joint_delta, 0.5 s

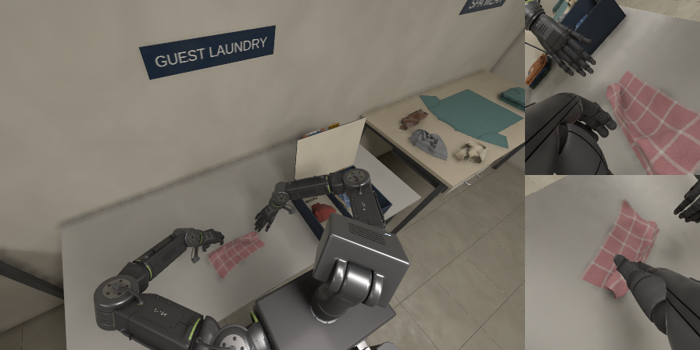R joints 86 40 -112 97 94 -52 -37, 472 -143 113, 0 -35 -94, -1 94 -35, 25, tips 47 87 63, 23 121 81, 4 129 86, -15 119 85, -33 103 71. L joints 90 49 -120 100 112 -33 -55, 475 153 122, 7 6 -100, -5 100 6, 59, tips 13 -4 104, 18 -75 106, 4 -74 106, -11 -76 102, -23 -76 91. Torso joints 806. Base. Camera 29 197 1116, 55 -32 -77, -46 -89 5

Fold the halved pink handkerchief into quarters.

R502489478494501522503499t500500500i500499501m500501499r499502497 L496428437513462607620501t500500500i500499500m500500500r500500500l500500500 T496 B500500500
